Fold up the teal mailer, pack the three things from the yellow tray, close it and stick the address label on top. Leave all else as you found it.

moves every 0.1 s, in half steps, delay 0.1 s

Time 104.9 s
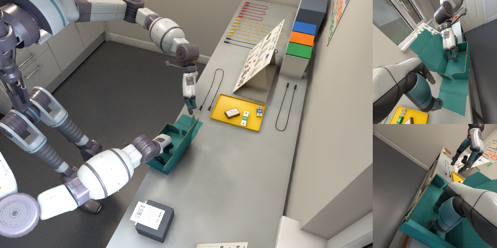C553 R466770411507600498551498586016t521533654i523583655m509554593e371690315 L498745464502600493484508598031t521478654i521406655m508446593e425683583

L550482463507472531500
L552482463505474529500
Rt509497501 L554482465505474529500e547504437
L548482464507472528500
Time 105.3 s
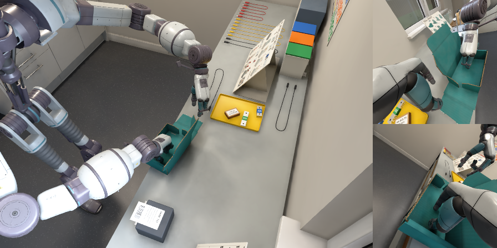C553 R466770411507600498551498586015t521533654i523583655m509554593e371690315 L507741457482598495465498594031t521478654i521406655m508446593e434687571

L540484460507470525500
Rt509497500 L519492457509468518500
L495496453512466508500
L476498448512464503500
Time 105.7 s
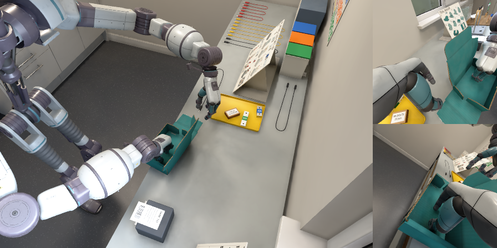C553 R466770411507600498551498586016t522533653i523583655m509554593e371690315 L512737449467594495447486583031t521478654i521406655m508446593e442687560

L470498447513462500500
L467500449511468501500
L468502451507478499500
Rt508497502 L467502455503492500500
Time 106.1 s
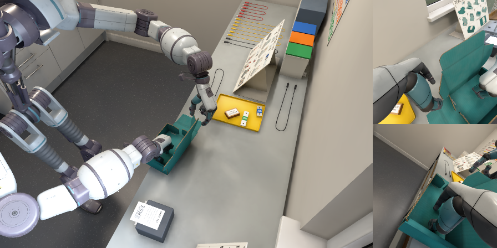C553 R466770411507600499551498586016t522532652i523583655m509554593e371690315 L506736439468594495429479567031t521478654i521406655m508446593e443688557

L466502461497506500500i501503500
L476500473494516499500t500496500i501507500
L492504486494522499500t500495500i501508500
L503504495493522501500t500495500i501507500e503498498
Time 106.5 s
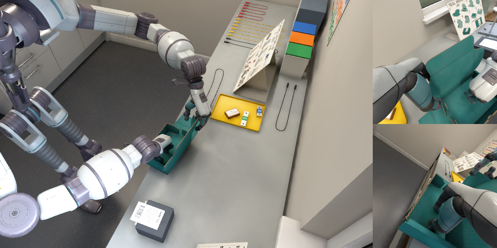C553 R466770411507600499551498586016t521533653i523583655m509554593e371690315 L500736432468595495432481571027t522476654i522411655m508446593e444690554

L509506498492524499500t500495500
L509506498492524499500t500495500
L507504497492524499500t500498499i500504499
Rt509497502 L509506498491526502500t500495498i500507498m500500497
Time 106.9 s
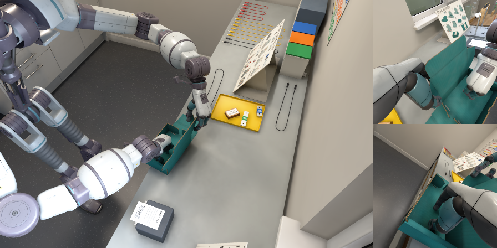C553 R466770411507600499551498586016t521533653i523583655m509554593e371690315 L500737432468595496445485582018t522470654i523416655m508446593e444690553

L510506500490530503500t500498500i499500500m500499500
L511506501490534503500i500498500m500500501
L514506502490536503500i500502500m500500501
L514506499489536506500t500494498i501508498m500500497
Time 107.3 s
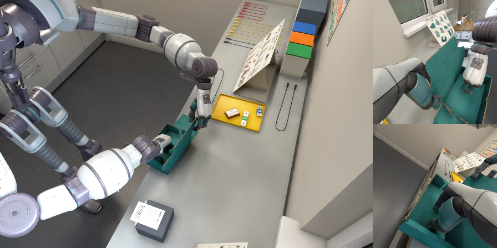C553 R466770411507600499551498586015t521533654i523583655m509554593e371690315 L501737432467594496464491593016t522467653i523417655m509446593e445691550

L514508499489536506500t500490498i502512498m500501496
L512506498491534505500t500494498i501508498m500500496
L510506500491532505500t499498500i500504500m500500496
L510504497491532505500t499501500i500501500m500500496
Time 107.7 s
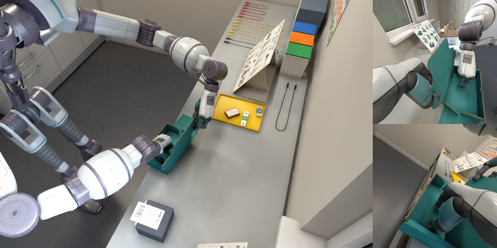C553 R466770411507600498551498586015t521533654i523583655m509554593e371690315 L503738432463593498488497599005t523461652i524425653m509446588e448693543

L510506497491532505500t499502501i500499501m500500496
Rt509496500 L510508497490532503500
Rt508496500 L510508497490532503500t499500500i500501500m500500499e518494455
L509508495488532504500m500500502
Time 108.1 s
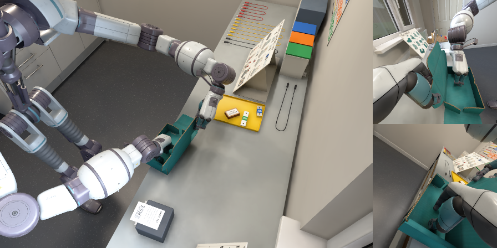C553 R466770411507600499551498586016t521533653i523583655m509554593e371690315 L504738432461592499510505599008t523464653i524423655m509446584e450694534

R493534501 L511506494488534504500t499500500i500501500m500500503
L509508493488536504500m500500504
Rt508497502 L509506493487538503500m500500503
L507508492487538503500t499501501m500500503
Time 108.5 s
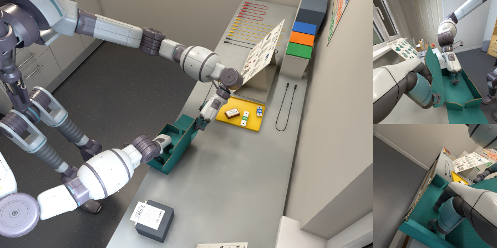C553 R466770411507600499551498586016t521532652i523583655m509554593e371690315 L506738431459591501533514593008t523464653i524424655m509446587e454693524

L509508493487538503500i500499500
L508508494490528503500m500500502
hold
L512506508504496499500m500500501
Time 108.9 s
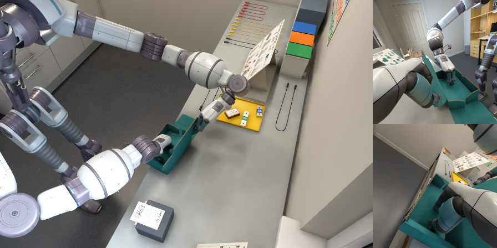C553 R466770411507600499551498586016t522533653i523583655m509554593e371690315 L507739430457590501552523582010t523465654i524423655m509446590e457691511

Rt508497502 L526504526509482495500i500499500m500500502
L541506544508476494500t498501500i499496500
L546506558505476491500t499505500i499492500m500500502e496492562
L549506568501478489500t499510499i499489499e494492569
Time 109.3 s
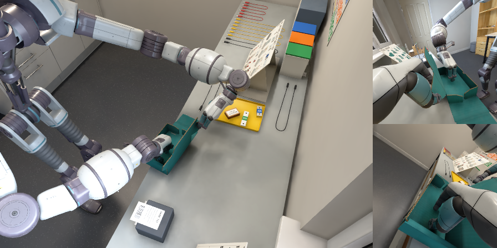C553 R466770411507600499551498586015t521533654i523583655m509554593e371690315 L512739436460592501543518589012t522465654i523420655m509446592e457691515

L549504574499480486500t499505500i499494500e489492570
L538514567502488480500t500499500i500501500e484498567
Rt508496501 L520526548507494474500t500501500i500501500e483500565
L502542532512500467500t500504500i499496500
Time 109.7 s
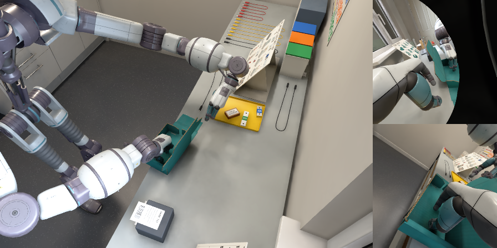C553 R466770411507600499551498586016t522532654i523583655m509554593e371690315 L520741449471596498534512593020t521470653i522413655m509446593e455689528

L495546522515502465500t500507500i499493500
Rt508497501 L492546522517504463500
L489550522517504463500
L494536515513504472500
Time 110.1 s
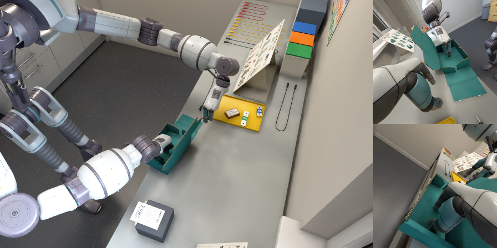C553 R466770411507600499551498586016t521533653i523583655m509554593e371690315 L520750455495599509537493593030t521477653i522407655m509446593e450690540

L497520505
L503506500500500497500
hold
hold
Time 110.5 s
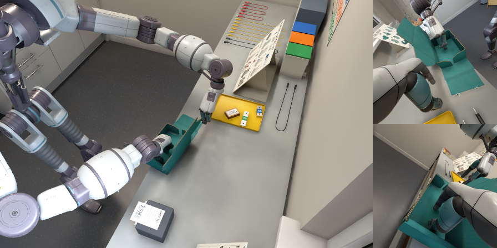C553 R466770411507600499551498586016t521533653i523583655m509554593e371690315 L519753457505599514537486592030t521477653i522407655m509446593e448691546

hold
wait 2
L503506500
hold
hold
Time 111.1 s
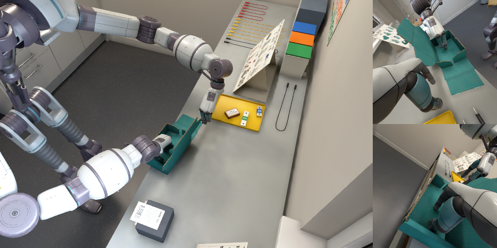C553 R466770411507600499551498586016t521533653i523583655m509554593e371690315 L519754457505599513537486592030t521477653i522407655m509446593e448691546

hold
R493532501 L496518501502486499500
R493528501t508497501 L488532502503472500500
L484542505503466500500
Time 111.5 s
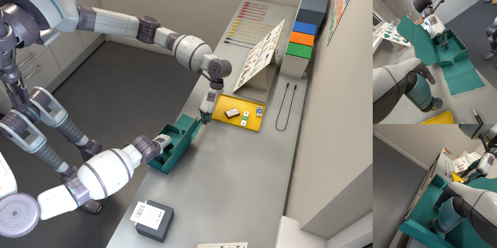C553 R466770411507600499551498586015t521533653i523583655m509554593e371690315 L518755457505599514531485594030t521477653i522407655m509446593e447691547

L484538505502464499500
L484540505503464498500
L483538501502466499500e481506528
L490526500502478499500
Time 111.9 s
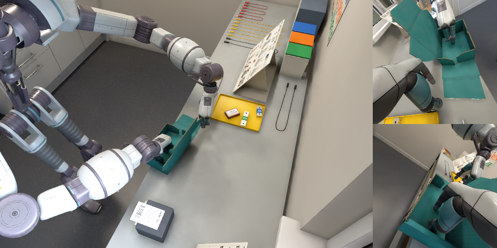C553 R466770411507600499551497586016t521532653i523583655m509554593e370691315 L514763458501599517507483598030t521477653i522407655m509446593e442694553

hold
hold
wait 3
Rt507497501 L501504502
hold
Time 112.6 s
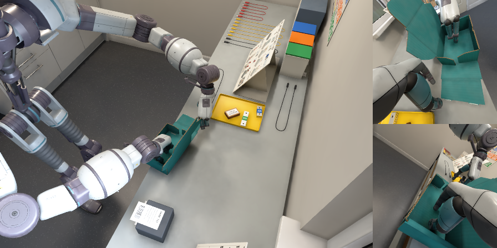C553 R466770411507600499551497586016t521532653i523583655m509554593e370691315 L513765458501598517500483598030t521477653i522407655m509446593e441694555

Rt507498501
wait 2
L500508500
L500518500500500503500
L500528500
L500530500
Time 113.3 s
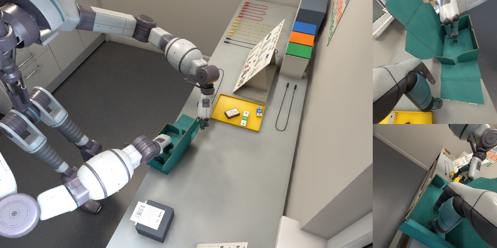C553 R466770411507600499551497586016t521533653i523583655m509554593e370691315 L513766458500598517500483598030t521477653i522407655m509446593e440695555

Rt507498501 L498526501
L495516504
L489510512
Rt506498501 L481508518
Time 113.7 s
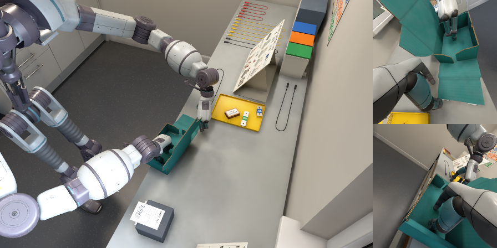C553 R466770411507600499551497586016t521533653i523583655m509554593e370691315 L512770458500599517500483599030t521477653i522407655m509446593e440696555

L479508522
L478508523
L478508523
L476508522
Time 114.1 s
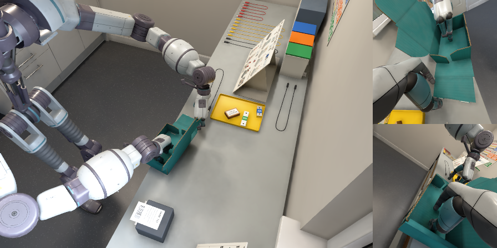C553 R466770411507600499551497586015t521533653i523583655m509554593e370691315 L508770462500599516500484599031t521477653i521406655m509446593e437696560

L476508522
L476508522i500502500
L481508518
Rt503497501
